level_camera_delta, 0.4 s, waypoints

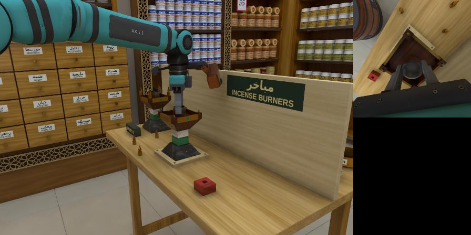R 3 217 882, 0 100 0, 13 0 99, 43. Camera 395, -1 27 96, 100 3 0

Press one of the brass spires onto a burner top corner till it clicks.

R500499500500502500513
